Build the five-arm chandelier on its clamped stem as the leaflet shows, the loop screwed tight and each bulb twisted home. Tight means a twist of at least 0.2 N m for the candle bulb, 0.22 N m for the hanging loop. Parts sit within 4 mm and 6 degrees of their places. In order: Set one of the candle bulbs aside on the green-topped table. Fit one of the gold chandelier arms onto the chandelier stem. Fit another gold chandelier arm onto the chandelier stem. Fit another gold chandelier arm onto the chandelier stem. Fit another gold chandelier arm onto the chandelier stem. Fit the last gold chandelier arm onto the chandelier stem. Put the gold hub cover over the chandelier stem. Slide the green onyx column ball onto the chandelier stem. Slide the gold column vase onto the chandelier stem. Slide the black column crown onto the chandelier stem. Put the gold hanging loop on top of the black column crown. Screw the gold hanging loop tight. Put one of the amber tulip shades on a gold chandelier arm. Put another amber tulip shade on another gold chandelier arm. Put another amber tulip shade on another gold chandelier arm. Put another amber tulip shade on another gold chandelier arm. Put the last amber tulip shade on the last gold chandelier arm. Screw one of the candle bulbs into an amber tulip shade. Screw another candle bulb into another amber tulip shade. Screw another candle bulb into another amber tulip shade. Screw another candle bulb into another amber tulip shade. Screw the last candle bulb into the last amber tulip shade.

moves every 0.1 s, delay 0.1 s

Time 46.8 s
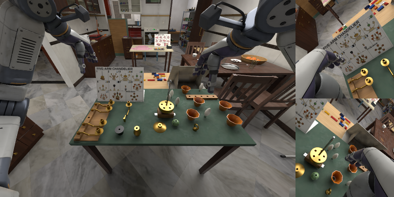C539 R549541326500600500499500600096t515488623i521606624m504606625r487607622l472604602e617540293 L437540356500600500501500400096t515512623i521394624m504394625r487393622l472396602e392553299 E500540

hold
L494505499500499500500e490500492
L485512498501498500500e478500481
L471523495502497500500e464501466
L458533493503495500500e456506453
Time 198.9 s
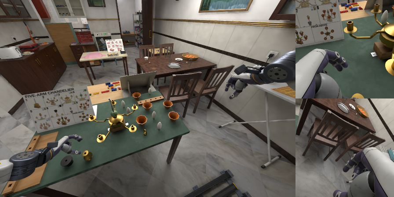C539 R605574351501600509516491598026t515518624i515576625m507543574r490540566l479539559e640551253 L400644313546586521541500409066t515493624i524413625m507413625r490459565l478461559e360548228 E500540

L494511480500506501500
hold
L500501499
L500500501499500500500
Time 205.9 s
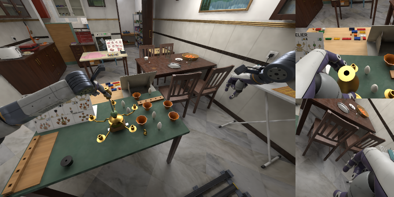C539 R605574351502600509516491598026t515518624i515576625m507543574r490540566l479539559e640551253 L439588367536587535570500429041t514482624i523426626m506426625r490457556l478458551e376566281 E500540

L500504500
L500502500
hold
hold
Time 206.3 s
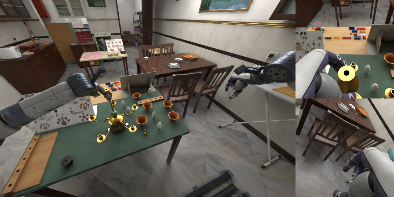C539 R605574351502600509516491598026t515518624i515576625m507543574r490540566l479539559e640551253 L439589367536587535570500428041t514482624i523426626m506426625r490457556l478458551e376566281 E500540

hold
L500503500
L500508500
L500519500
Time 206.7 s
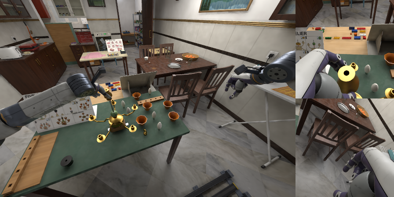C539 R605574351502600509516491598026t515518624i515576625m507543574r490540566l479539559e640551253 L439590367536586535570500428041t514482624i523426626m506426625r490457556l478458551e376566281 E500540

L500528500
L500534500
L499534500
L499533500e500509496
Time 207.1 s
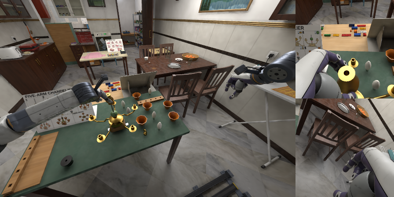C539 R605574351502600509516491598026t515518624i515576625m507543574r490540566l479539559e640551253 L439600367536587535570500428041t515482624i523426626m506426625r490457556l478458551e376571279 E500540

L500532500e500508497
L500528500
L500523500
L500514500
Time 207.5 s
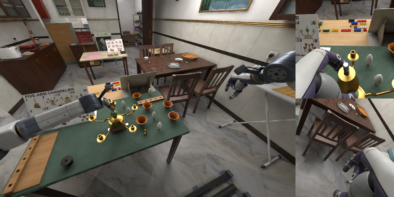C539 R605574351502600509516491598026t515518624i515576625m507543574r490540566l479539559e640551253 L439615367536587535570500428041t514483624i523426626m506426625r490457556l478458551e376576278 E500540

L500507500t501489499i500506499m499505499
L500502500t501496500i500502500m500502500
Lt500501500i500499500m500499500
Lt500503500i500497500m501497500
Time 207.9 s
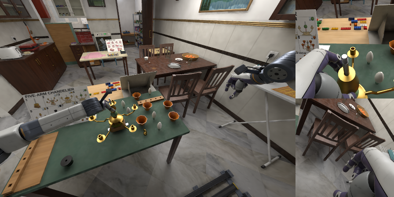C539 R605573351502600509516491598026t515518624i515576625m507543574r490540566l479539559e640551253 L439618367536586535570500428043t514484624i524425626m506426625r490457556l478458551e376576277 E500540

Lt500505500i500495500m500495500
Lt501508500i500491500m500491500r500501504l500501504
Lt501505500i500493500r500501503l500501503
Lt500502500m500496500r500502506l501502506
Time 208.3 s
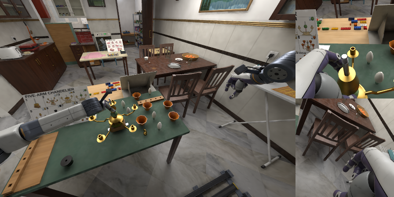C539 R605573351502600509516491598026t515518624i515576625m507543574r490540566l479539559e640551253 L439618367536586535570500428054t514489624i524420626m506420625r490458557l478459552e376576277 E500540

Lt500499500r500501504l501500503
Ll500500503
Lr500500502l500500502
Lr500500502
Lr500500502
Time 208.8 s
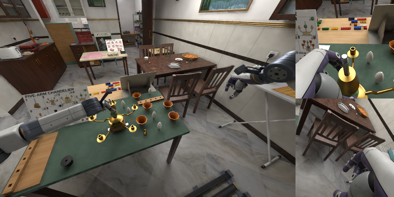C539 R605573351502600509516491598026t515518624i515576625m507543574r490540566l479539559e640551253 L439618367536586535570500428059t515490624i524416626m506416625r490459563l478460558e376576277 E500540

L499500500t500501500m500499500r500500502l501500501
L498496498
L496491496
L493481493l500501501
L489473489t500506500i500494500m500494500
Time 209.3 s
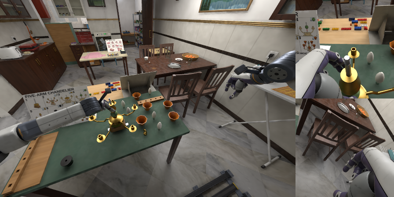C539 R605574351502600509516491598026t515518624i515576625m507543574r490540566l479539559e640551253 L438615365536587535570500429060t515491624i524416626m506416625r490459565l479460559e375575276 E500540

L484470485t500508500i500492500m500492500
L481476480499500500500
L475495474498500501500
L469517467498500502500
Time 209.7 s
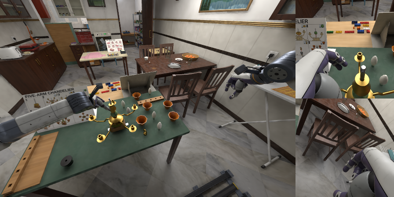C539 R605574351501600509516491598026t515518624i515576625m507543574r490540566l479539559e640551253 L431604358536587535570500429075t515498624i524408626m507408625r490459566l478461560e368569266 E500540

L466530463498500502500
L465532462498500502500
L465533462498500502500
L465534462498500502500
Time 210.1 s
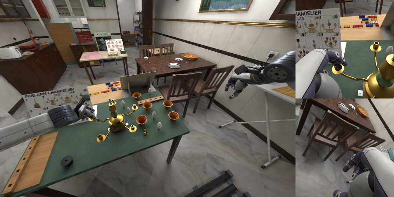C539 R605573351501600509516491598026t515518624i515576625m507543574r490540566l479539559e640551253 L417617343533589532570500429076t515499624i524408626m506408625r490459566l478461560e362562247 E500540

L465534462497500502500
L465533462497500502500
L464533462498500503500
L465533462498500503500
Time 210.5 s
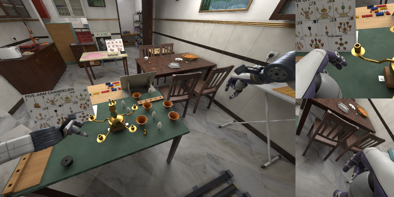C539 R605573351501600509516491598026t515518624i515576625m507543574r490540566l479539559e640551253 L402631326530591529570500429076t515499624i524408626m506408625r490459566l478461560e360552232 E500540

L465533462498500502500
L465534461497500502500e502488483
L465534462497500502500
L466532464498500502500
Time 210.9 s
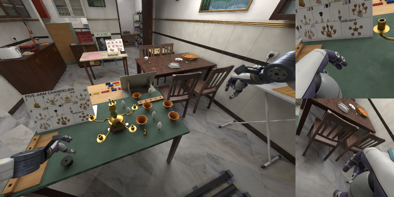C539 R605573351501600509516491598026t515518624i515576625m507543574r490540566l479539559e640551253 L387645310527593526570500429076t515499624i524408626m506408625r490459566l478461560e361546225 E500540

L472526469498500502500
L481519478
L490509489499500501500
hold
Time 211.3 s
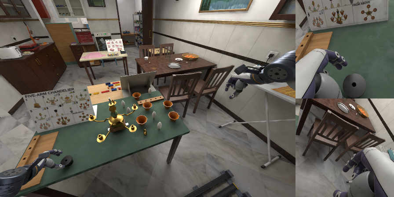C539 R605573351502600509516491598026t515518624i515576625m507543574r490540566l479539559e640551253 L377655299525594524570500429076t515499624i524408626m506408625r490459566l478461560e361546223 E500540

L500500500
hold
hold
hold
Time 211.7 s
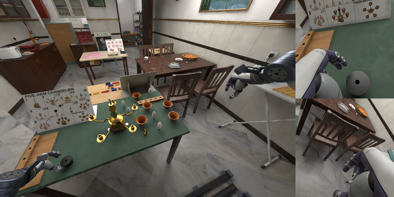C539 R605573351502600509516491598026t515518624i515576625m507543574r490540566l479539559e640551253 L376655298525594524570500429076t515499624i524408626m506408625r490459566l478461560e361545223 E500540

L501504501
L502509503
L504516505
L506521506
L506522506
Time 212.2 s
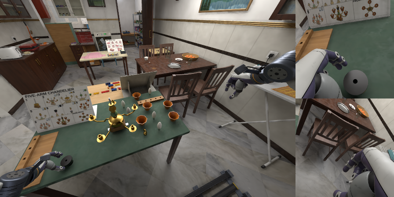C539 R605573351502600509516491598026t515518624i515576625m507543574r490540566l479539559e640551253 L377660300525594524570500428076t515499624i524408626m506408625r490459566l478461560e360551227 E500540

L505520505
L504515503
L503509502
hold
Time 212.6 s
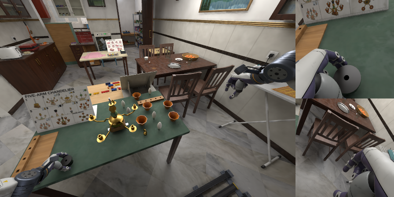C539 R605573351502600509516491598026t515518624i515576625m507543574r490540566l479539559e640551253 L379668301525594524570500428076t515499624i524408626m506408625r490459566l478461560e360556232 E500540

L500501500
Lt500494500i500504500m500506500
Lt500488500i500510500m500512500
Lt500488500i500510500m500512500
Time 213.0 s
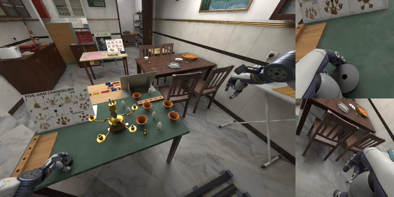C539 R605573351502600509516491598026t515518624i515576625m507543574r490540566l479539559e640551253 L379668302525594524570500429073t515498624i524409626m506409625r490459566l478461560e360556232 E500540

Lt500489500i500510500m500512500
Lt500490500i500511500m500512500
Lt500491500i500512500m500511500
Lt500491500i500507500m500505500
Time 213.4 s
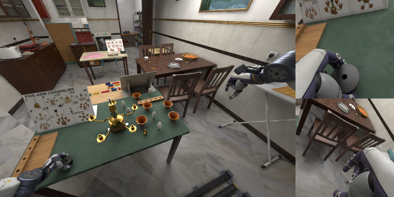C539 R605573351502600509516491598026t515518624i515576625m507543574r490540566l479539559e640551253 L379668302525594524570500429043t515483625i524423626m506426625r490459566l478461560e360556232 E500540

Lt500500499i500502499m500501499
Lt501494499i499503499m500503499r500500499l501499499
Lt501488498i499506499m500506498r500500497l501500497
Lt501486498i499506499m500506498l501500497
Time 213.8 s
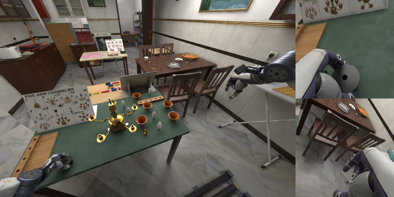C539 R605573351502600509516491598026t515518624i515576625m507543574r490540566l479539559e640551253 L380668302525594524570500429037t515481624i524428625m507429625r490459565l479461559e360556232 E500540

Lt501485497i499508499m499508498r500500497l501500497
Lr500500497l501499497
L500497500
L500494500r500500497l500500498
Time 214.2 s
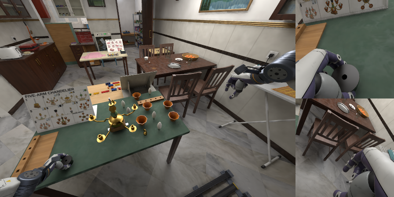C539 R605573351502600509516491598026t515518624i515576625m507543574r490540566l479539559e640551253 L380668302525594524570500429035t515479624i523428625m506430625r490460561l479460555e360556232 E500540

L500487500t501487498l500500498
L500481500r500499497l500500498
L500481500
L500485500r500499498l500499498
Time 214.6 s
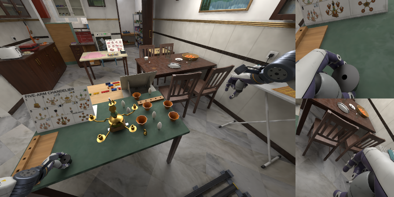C539 R605573351502600509516491598026t515518624i515576625m507543574r490540566l479539559e640551253 L380663301525594524570500429035t515480624i523428625m506431625r490459558l479460553e360553230 E500540

L500492500
hold
Lr500498499l500499499
hold
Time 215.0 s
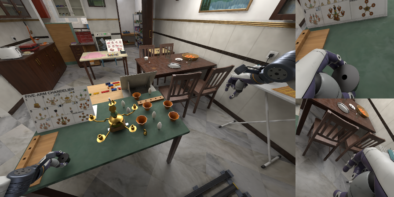C539 R605573351502600509516491598026t515518624i515576625m507543574r490540566l479539559e640551253 L379659301525594524570500429035t515480624i523428625m506431625r490458556l478459551e360550227 E500540

L501498501
L506492506500499500500
L512484513
L520473522500498500500
L527463529500497500500
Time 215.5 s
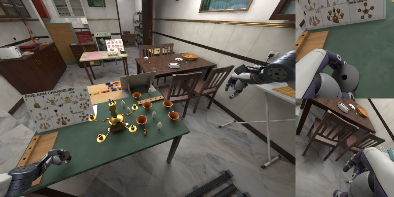C539 R605573351502600509516491598026t515518624i515576625m507543574r490540566l479539559e640551253 L382656304524594524571500429035t515480624i523428625m506431625r490457556l478458550e360550227 E500540

L531459532500497500500
L531459532500497500500
L530459532500497500500
L530460532500498500500
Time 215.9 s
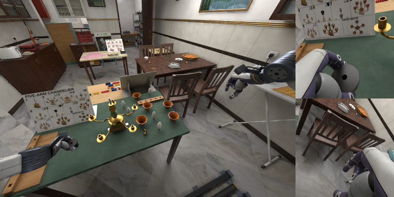C539 R605573351502600509516491598026t515518624i515576625m507543574r490540566l479539559e640551253 L394640317523594525574500433035t515480624i523428625m506431625r490457556l478458550e360552230 E500540

L530460532500498500500
L531459533500497500500
L531459533500497500500e506515542
L530460532500497500500e509512545
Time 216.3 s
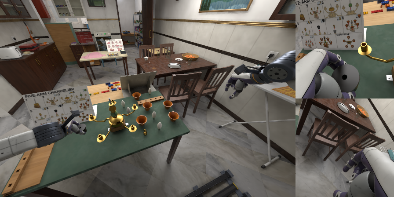C539 R605573351502600509516491598026t515518624i515576625m507543574r490540566l479539559e640550253 L408621332522594526577500436035t515480624i523428625m506431625r490457556l478458550e361560246 E500540

L530459533501497500500t500486498m501506498
L531460532500497500500
L530460532500497500500
L531460532500497500500
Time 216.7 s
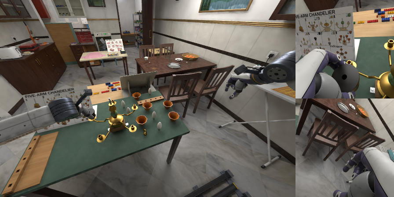C539 R605574351502600509516491598026t515518624i515576625m507543574r490540566l479539559e640551253 L421604346521594527579500439034t514479624i524428625m507432625r490457556l478458550e368564267 E500540

L531459533
L530461532500498500500
L528470530500497500500
L525483526501497500500e526492532
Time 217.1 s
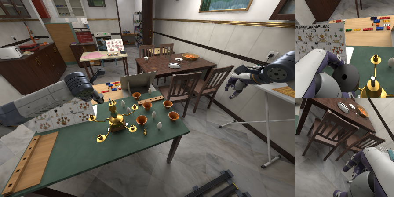C539 R605574351502600509516491598026t515518624i515576625m507543574r490540566l479539559e640551253 L433587360520594527582500442034t514479624i524428625m507432625r490457556l478458550e380563287 E500540

L517502518501497500500
L509515509
L503515503
hold
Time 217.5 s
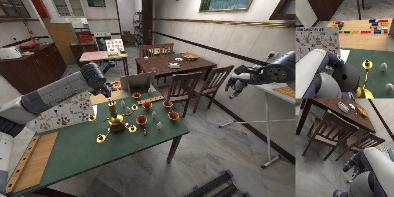C539 R605574351502600509516491598026t515518624i515576625m507543574r490540566l479539559e640551253 L440589366519594528583500445034t514479624i524428625m507432625r490457556l478458550e385563292 E500540

L500501500
hold
hold
hold
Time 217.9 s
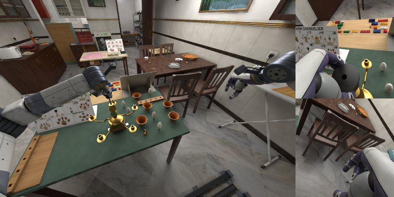C539 R605574351502600509516491598026t515518624i515576625m507543574r490540566l479539559e640551253 L440589367519594529583500445034t514479624i524428625m507432625r490457556l478458550e385564292 E500540

L500501500499500502500
L500502500497500503500
L500503500495500505500
L501504500494500506500
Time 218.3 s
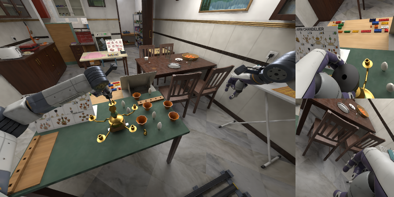C539 R605574351502600509516491598026t515518624i515576625m507543574r490540566l479539559e640551253 L440590367516595526583501445034t514479624i524428625m507432625r490457556l478458550e387563294 E500540

L501505500495500504500
L500506501
L499506500
L499504499
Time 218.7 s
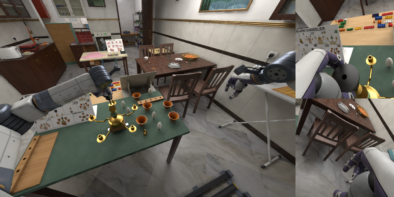C539 R605574351502600509516491598026t515518624i515576625m507543574r490540566l479539559e640551253 L440593366512597520583502445034t514479624i524428625m507432625r490457556l478458550e388563295 E500540

L500502499t502487497
hold
hold
hold
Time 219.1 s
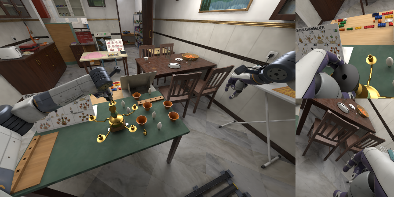C539 R605574351502600509516491598026t515518624i515576625m507543574r490540566l479539559e640551253 L440593366512597521583502445034t515479624i524428625m507432625r490457556l478458550e388564295 E500540

L500506500
L500513500
L500521500
L500525500
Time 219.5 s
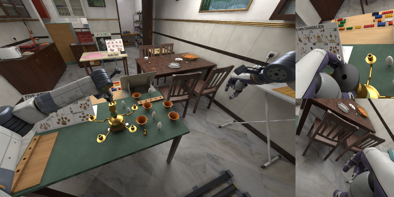C539 R605574351502600509516491598026t515518624i515576625m507543574r490540566l479539559e640551253 L440597366512597521583502445034t515479624i524428625m507432625r490457556l478458550e388566295 E500540

L500521500
L500511500t501490499i500506499m499504499
L500504500t500497500i500502500m500501500
Lt500501500i500499500m500499500
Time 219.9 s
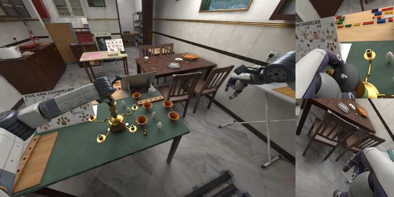C539 R605574351502600509516491598026t515518624i515576625m507543574r490540566l479539559e640551253 L440604366512597520583502445034t515480624i524428625m506432625r490457556l478458550e388569294 E500540

Lt500503500i500497500m501497500
Lt500504500i500495500m500495500
Lt500507500i500492500m500489500r500502504l501502502
Li500494500m500491500r500501504l501502505
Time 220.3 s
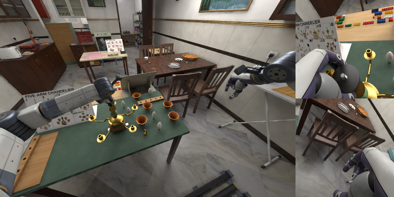C539 R605574351502600509516491598026t515518624i515576625m507543574r490540566l479539559e640551253 L440604366512597521583502445043t515483624i524424626m507427625r490457556l478458550e388569294 E500540

Lt500502500i500498500m500495500r500502507l500501504
Lr500501504l500501505
Lr499500503
Lr500500502l501500504
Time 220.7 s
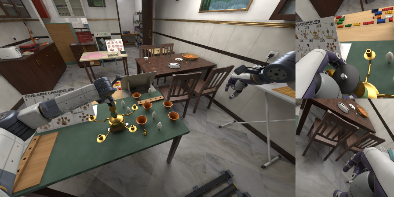C539 R605574351502600509516491598026t515518624i515576625m507543574r490540566l479539559e640551253 L440604366512597521583502445052t515487624i524420626m507420625r490459562l478461556e388569294 E500540

Lr500500502l501500502
Lr500500502
Lt500506500i500494500m500494500r500500502l500500501
L500499500t500509500i500490500m500491500r500501501
L500498500i500492500
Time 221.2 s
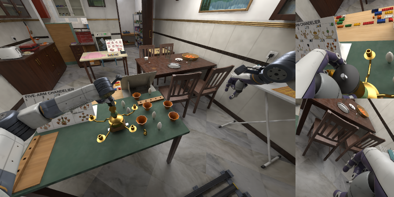C539 R605574351502600509516491598026t515518624i515576625m507543574r490540566l479539559e640551253 L440604366512597521583502445054t515488624i524419626m507419625r490459565l479461559e388569294 E500540

L500497499e500495501
L500497499
L499497499
L499496499
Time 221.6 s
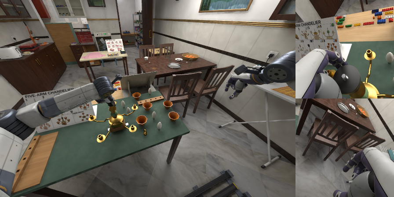C539 R605574351502600509516491598026t515518624i515576625m507543574r490540566l479539559e640551253 L440603366512597521583502445069t515496624i524411626m507411625r490460566l479461560e388567294 E500540

L499494499
L499491499
L500480498
L503469501500499501500t500493500i500504500m500506500
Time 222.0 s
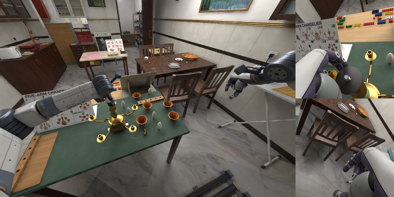C539 R605574351502600509516491598026t515518624i515576625m507543574r490540566l479539559e640551253 L439600366512597521583502445069t515496624i524411626m507411625r490460566l479461560e388566294 E500540

L515472516498496501500i500510500m500510500
L528481534497493501500i500510500m500505500e542485534
L537491543496492502500t500495500i500504500m500505500
L540497541497491502500t500496500i500502500
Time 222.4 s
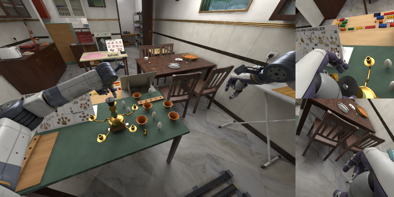C539 R605573351502600509516491598026t515518624i515576625m507543574r490540566l479539559e641551253 L447589375509598518587501451054t515489624i524421626m507419625r490460566l479461560e403560306 E500540

L538508528497491502500t500498500i500502499m500502499
L535518512497491501500t501493500i499505499m499504499r500499498l500500498
L532531496497491501500t500497500i500502500m500502500r500499500l500500499e533503510
L531541483497490501500t500500501i500498500m500499500r500500501l500500501e524500506
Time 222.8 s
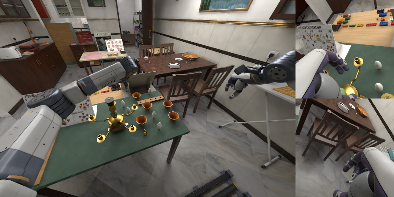C539 R605574351502600509516491598026t515518624i515576625m507543574r490540566l479539559e640551253 L460592384505599514592501461047t515485624i524423625m506422625r490460565l479461559e419560313 E500540

L529547476497490501500t500502500m500498500l500500501e520495505
L529550472496491500500m500499500e521496505
L529551470496491500500m500500501e523505504
Re500497500 L528549470496491500500e524518502
